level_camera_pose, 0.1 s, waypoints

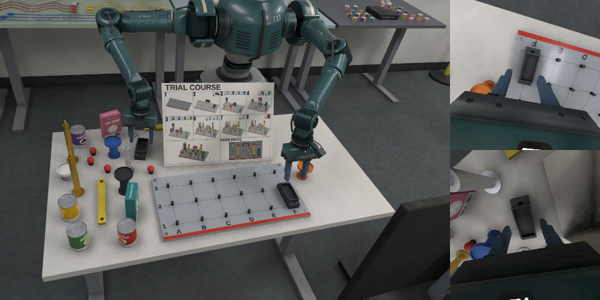R -202 877 1037, 0 100 0, 100 0 3, 60. L 345 830 868, 6 98 -20, -95 0 -31, 52. Base. Camera 934, 8 65 76, 99 -12 0
R450719509500600500600500503060 L586707467506598480405500469052 B500500500

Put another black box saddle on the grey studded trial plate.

R450723509500600499600500502060 L586708467506598480405500470052
